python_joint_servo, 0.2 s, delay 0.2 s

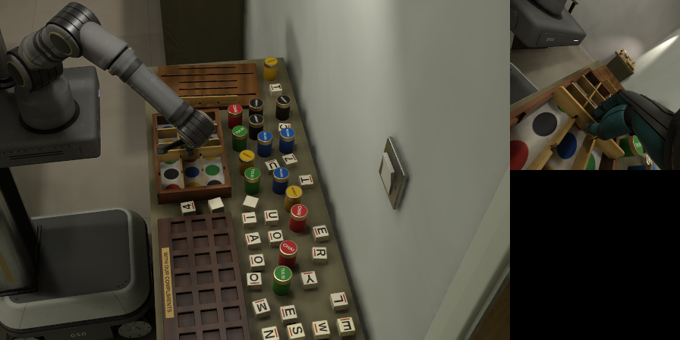R joints 51 39 13 88 22 80 -138, 396 -187 53, 1 4 -100, 1 100 4, 0, tips 12 34 104, 17 45 106, 4 46 105. Torso joints 488. Base. Camera 338 -1231 1139, 14 66 -74, 98 -18 3
arm.servo_j([0.890, 0.681, 0.234, 1.538, 0.388, 1.399, -2.401])
arm.gripper.move(0.000)
arm.move_thumb(0.012, 0.034, 0.104)
arm.move_index(0.017, 0.045, 0.106)
arm.move_middle(0.004, 0.046, 0.105)
torso.move(0.488)
base.move(0.000, 0.000, 0.000)

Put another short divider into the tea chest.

arm.servo_j([0.894, 0.735, 0.231, 1.523, 0.391, 1.379, -2.413])
arm.move_thumb(0.014, 0.052, 0.096)
arm.move_index(0.016, 0.031, 0.100)
arm.move_middle(0.004, 0.039, 0.102)
